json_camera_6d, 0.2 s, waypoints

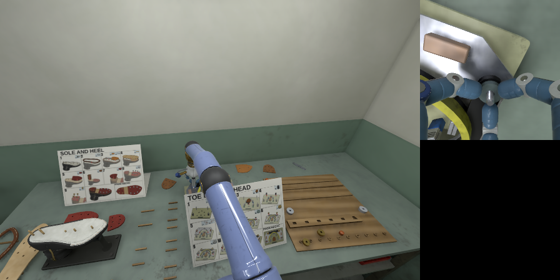R -87 249 958, 0 83 55, -2 -55 83, 20, tips 0 -18 132, 16 9 132, -15 9 132. Base. Camera 807, 0 -83 -56
{"arm": {"position": [-0.087, 0.249, 0.958], "rotation": [-1.000, 0.008, -0.021, -0.022, -0.552, 0.834], "gripper": 0.020, "thumb": [0.000, -0.018, 0.132], "index": [0.016, 0.009, 0.132], "middle": [-0.015, 0.009, 0.132]}, "base": [0.000, 0.000, 0.000]}

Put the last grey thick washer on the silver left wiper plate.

{"arm": {"position": [-0.087, 0.249, 0.958], "rotation": [-1.000, 0.008, -0.021, -0.022, -0.552, 0.834], "gripper": 0.022, "thumb": [0.000, -0.020, 0.132], "index": [0.017, 0.010, 0.132], "middle": [-0.017, 0.010, 0.132]}, "base": [0.000, 0.000, 0.000]}
